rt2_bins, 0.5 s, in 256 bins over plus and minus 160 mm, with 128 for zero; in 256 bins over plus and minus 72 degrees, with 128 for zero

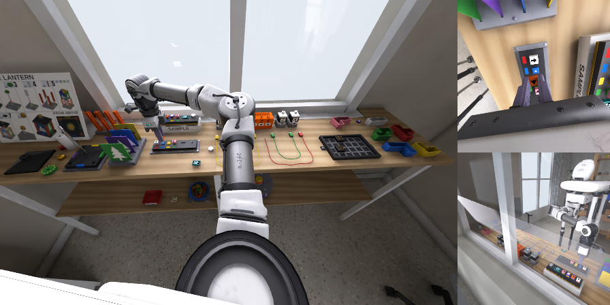R 701 387 71, -1 0 -100, 96 28 -1, 17. Base. Camera 248 13 525, 66 10 -74, 16 -99 0

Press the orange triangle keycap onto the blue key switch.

0 129 132 118 128 128 123 254 128 128 128
